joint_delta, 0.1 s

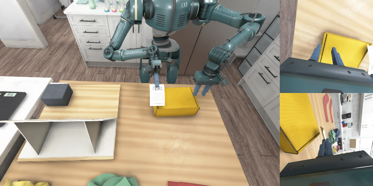R joints 36 33 -59 124 -14 -79 -25, 518 -109 153, 94 2 -35, 35 2 94, 0. L joints 97 25 -102 78 94 -74 56, 565 106 141, 14 -6 -99, 4 -100 6, 35. Torso joints 439. Base. Camera 987 -218 660, -64 3 -77, 2 100 2

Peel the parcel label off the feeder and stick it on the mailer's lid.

R507405464465449451496501 B500500500
